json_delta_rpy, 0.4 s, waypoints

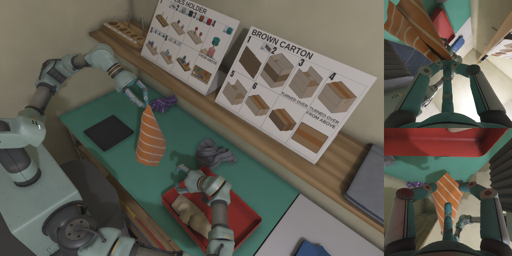R 468 -176 150, 3 79 -62, -85 34 39, 50, tips 0 -33 147, 28 16 147, -28 17 146. L 483 66 390, 19 -76 -63, 93 -6 35, 0, tips 0 8 147, 5 -5 149, -5 -5 148. Base. Camera 47 -579 1043, 53 46 -71, 70 -71 6

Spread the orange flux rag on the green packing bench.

{"right": {"position": {"x": 0.3, "y": 2.0, "z": 0.6}, "thumb": {"thumb_x": 0.0, "thumb_y": -0.2, "thumb_z": 0.1}, "index": {"index_x": 0.4, "index_y": 0.1, "index_z": 0.1}, "middle": {"middle_x": 0.1, "middle_y": -0.5, "middle_z": 0.2}}, "left": {"position": {"x": -3.8, "y": -0.4, "z": 0.5}, "rotation": {"roll": 7.6, "pitch": -6.4, "yaw": -8.7}, "grip": 0.29, "thumb": {"thumb_x": 0.0, "thumb_y": -27.8, "thumb_z": -18.8}, "index": {"index_x": -34.6, "index_y": 22.6, "index_z": -33.7}, "middle": {"middle_x": 32.1, "middle_y": 20.8, "middle_z": -30.6}}, "base": {"forward": 0.1, "left": 0.1, "turn_left": 0.0}}
